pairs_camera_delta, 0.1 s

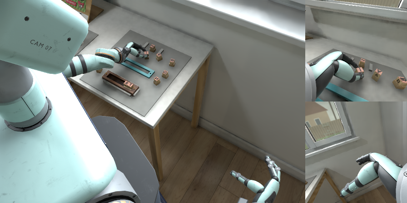R 258 172 670, -25 -48 84, 94 -34 8, 81, tips 13 -10 103, 18 89 104, 3 90 105. L -32 -207 1103, 85 25 46, 6 83 -55, 5, tips 13 -27 105, 13 -51 106, 6 -37 61. Base. Camera 832, -6 -55 -84

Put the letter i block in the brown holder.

R: position x=+0 y=+0 z=+0 | L: position x=-1 y=-7 z=-11 grip=-5 thumb thumb_x=+1 thumb_y=-9 thumb_z=-3 index index_x=+2 index_y=+9 index_z=-3 middle middle_x=+0 middle_y=+0 middle_z=-3
